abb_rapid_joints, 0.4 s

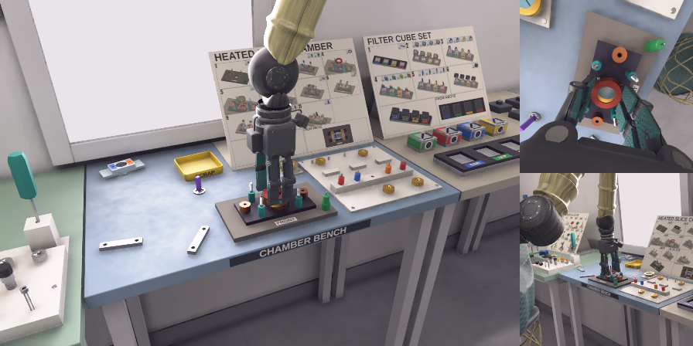R joints 140 19 4 124 -49 -23 -14, 595 -286 52, 0 0 -100, -78 63 0, 47. Torso joints 602. Base. Camera 298 285 440, 44 -76 -48, -87 -49 -2
MoveAbsJ [140.1,18.9,3.7,124.1,-49.4,-22.5,-13.7], vmax, fine, tool0;
g_MoveTo 47.2;
Set_torso [601.6];
Set_base [0.0,0.0,0.0];

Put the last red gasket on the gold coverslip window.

MoveAbsJ [139.1,18.1,3.3,124.0,-49.5,-21.2,-12.9], vmax, fine, tool0;
g_MoveTo 37.7;
